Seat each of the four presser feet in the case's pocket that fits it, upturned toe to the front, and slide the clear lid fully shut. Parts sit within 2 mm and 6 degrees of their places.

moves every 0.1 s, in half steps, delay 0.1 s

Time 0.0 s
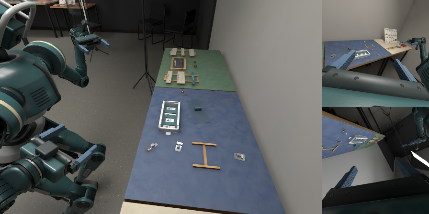C539 R441600336535524591413471541110e373645287 L422585471571517432431500428110e368648506

hold
B504501498
B513504493
B525508487
B538511480
B548513475
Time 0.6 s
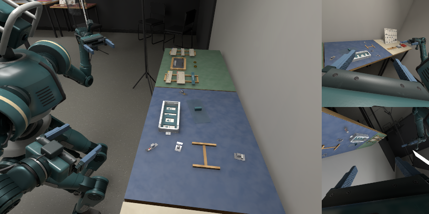C539 R446600337538524590415472543110e376645288 L431584472569517430429500430110e375648508

B555515471
B560517469
B562517468
B560516468
B555515470
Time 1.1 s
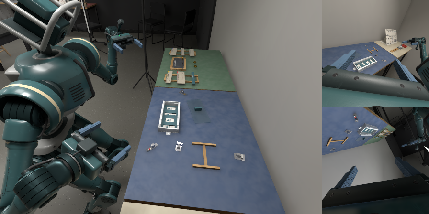C539 R469600338547524585420471553110e393645297 L469585474561517423421500438110e416648515

B548513474
B539511480
B527508486
B514505492
hold
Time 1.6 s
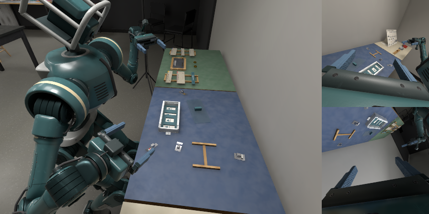C539 R485600336554524581424471559110e407645303 L496585472555517418417500445110e449648518

hold
hold
hold
hold
hold
R505510507494500503460 L508502503506498503500
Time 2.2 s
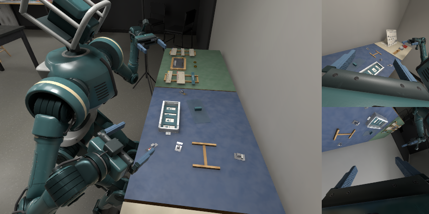C539 R484600336554524581424471559110e408645303 L495585472555517418417500445110e450648518

R512524519487500506460 L519504508515498506500
R525544537473500513460 L534508514528496513500
R533562552462500519460 L547510521540492517500
R535570558456498519460 L555512526549492520500
R533572560456498519460 L558512527551492520500
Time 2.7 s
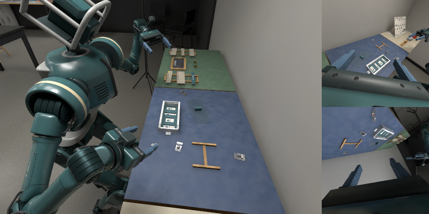C539 R490611345550546573427477564076e409639297 L504586475555541427419505442110e452636530

R529566555460498519460 L553510526544490517500
R517552542468498516461 L541506521536492514500
R510542533473500513500e553442473 L532504518529494511500
R510538531477500511500e568488498 L528504517527494509500e478396521
R512536533477498511500e581520516 L528506517525496509500e462372517
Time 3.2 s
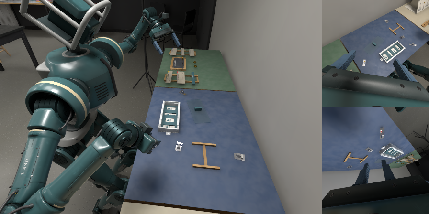C539 R496626357540574555429487569031e420618284 L516589481550571451421515441110e449604545

R507536537477498511500e588528526 L530504518526494511500e444332507
R497538543475498513500 L534506518532494512500
R489542544473498513500 L537500524533492510500
R487542546471498514500 L539504520534494512500
R482548551472498516500 L543504523536494514500
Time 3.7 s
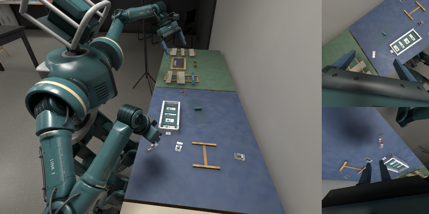C539 R496637368529588537429495570023e443625291 L524590487543587476422523441110e440562542

R472556554472498516500e578504547 L548502527542494515500e550406433
R473554540479498511500e552492528 L543502521538494514500e551428437
R486542516491498505500e515498508 L530502515527494509500e537454455
R495526505 L513500508515496504500
R498510500500500500500 L504498503
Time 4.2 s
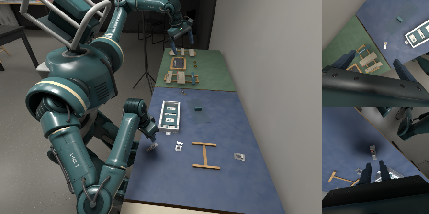C539 R491649377520596521428500570023e458627301 L534591492533594506422531445110e451541527

R498502500
hold
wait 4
L498500498
hold
L500500500
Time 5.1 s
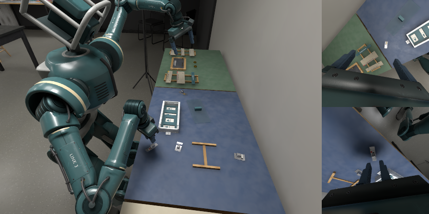C539 R491650377520596521428500570023e458627301 L534590492533594507422531445110e451540526

hold
hold
R502506500500504500500
R502516498500508500500
R504530500500510502500
R506542499500512502500
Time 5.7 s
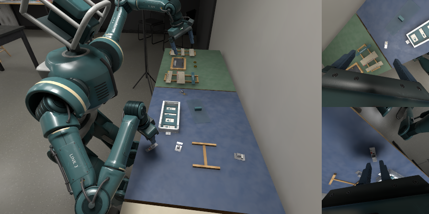C539 R491652377521596520431500572023e457628301 L534590492533594507422531445110e451540526

R506542501500510500500
R506532503
R504516503
R502506502
hold
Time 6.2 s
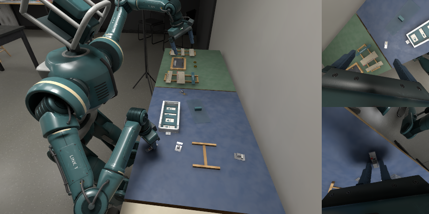C539 R493660377521596519435500576023e454632302 L534590492533594507422531445110e451540526

hold
hold
R500500500500500500477
hold
hold
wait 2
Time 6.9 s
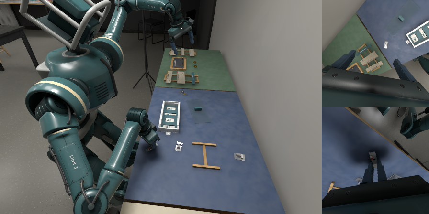C539 R493660377521596519435500576011e454632301 L534590492533594507422531445110e451540526

hold
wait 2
R500486500
R500470502
R503446508500504500500
R508432519500508500500e561458519
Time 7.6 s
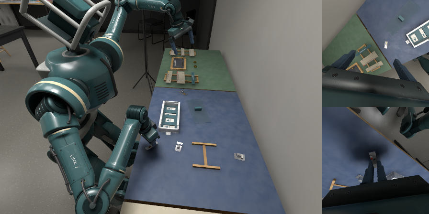C539 R493656377521596519435500576011e456631302 L534590492533594507422531445110e451540526

R523442556500522500500e596438543
R539468590500538500500e616432575
R545488607500544500500e612432597
R547494609500546500500e596434607
R547496609500546498500e577448618
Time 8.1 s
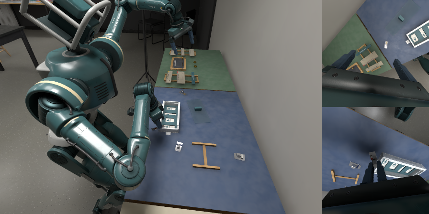C539 R501646397526596511459500591011e480616317 L534590492533594507422531445110e451540526

R548496611502546498500e559454622
R546498613502546498500e543460626
R545498609502546498500e527472628
R540508596502540498500e511492611
R531518575504532498500e500506587
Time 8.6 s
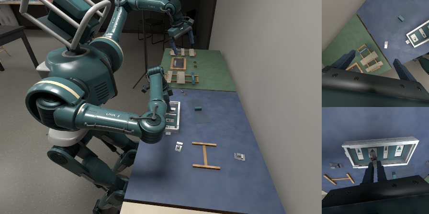C539 R513645426528596499500501600011e494604350 L534590492533594507422531445110e451540526

R517526542504518500500
R506528513
R502518500
R500508500
hold
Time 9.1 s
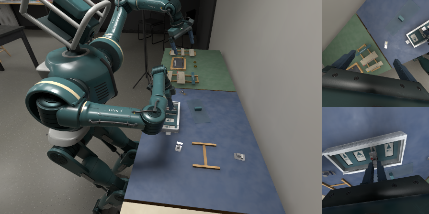C539 R517650434528596497512500599011e494606362 L534590492533594507422531445110e451540526

hold
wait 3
R500508500
R500518500
R500528500500502500500
R500534500
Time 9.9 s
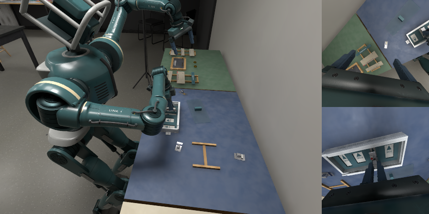C539 R516653434528596497511500599011e494607362 L534590492533594507422531445110e451540526

R498528500500502502500
R498520500
R500512500500500500500
R500510500
hold
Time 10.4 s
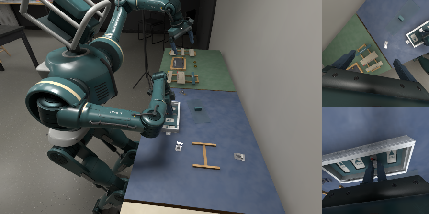C539 R516659434527596497513500599011e493611362 L534590492533594507422531445110e451540526

hold
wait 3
R500502500500500500513
R500500500
hold
hold
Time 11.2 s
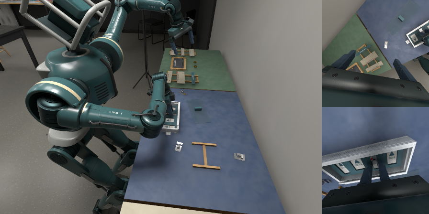C539 R516660434527596497513500599024e493611362 L534590492533594507422531445110e451540526

hold
R500486500
R502468498
R505442493
R514428484498502500500
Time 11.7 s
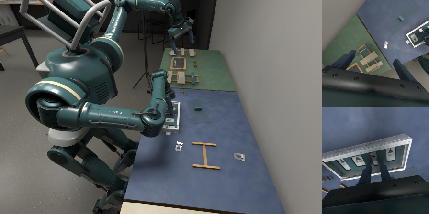C539 R516655434528596497513500599024e494609362 L534590492533594507422531445110e451540526

R543444455498502498500
R572472425498504496500
R586492409500504496500
R589498407500504496500
R589500407500504496500
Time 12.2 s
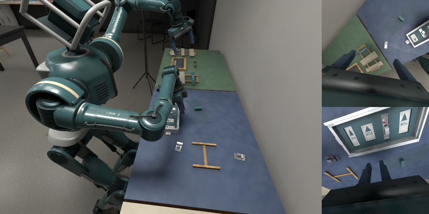C539 R532645417530595495515500599024e495602351 L534590492533594507422531445110e451540526

R587500407497506494500
R587502405497506494500
R589502405499504494500
R589500407499504494500
R587498407499504494500
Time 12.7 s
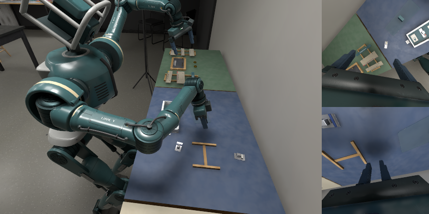C539 R556645392534594493520500598024e493601337 L534590492533594507422531445110e451540526

R587498407499504494500
R587500407497504494500
R579506418498504496500
R563514436500504496500
R536524463
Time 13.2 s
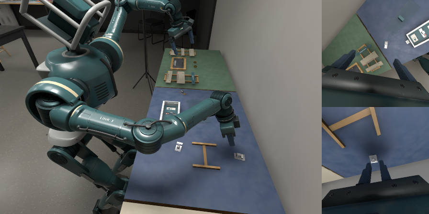C539 R578646368537593491524500597024e493599336 L534590492533594507422531445110e451540526

R513528488
R502520502
hold
hold
hold
R500500500
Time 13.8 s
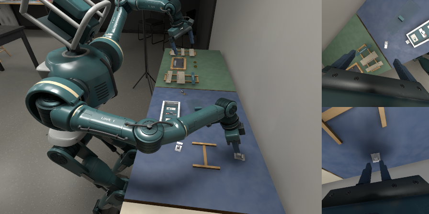C539 R581651365538592491524500597024e493600338 L534590492533594507422531445110e451540526

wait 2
R504510500500502500500
R508522501500506500500
R512536503500506500500 L500500500
R514544500500506500500
R514538498
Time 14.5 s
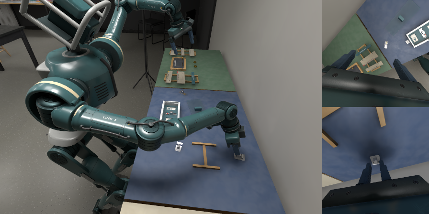C539 R583657365537592489528500596024e494602341 L534590492533594507422531445110e451540526

R510524497
R506512499
R502504500
hold
hold
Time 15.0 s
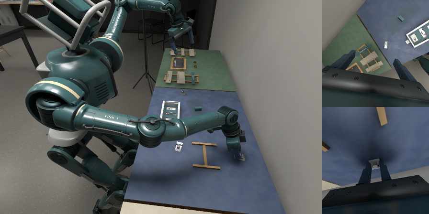C539 R584661365537592489529500596024e494604346 L534590492533594507422531445110e451540526

hold
R500500500500502500476
hold
hold
hold
hold
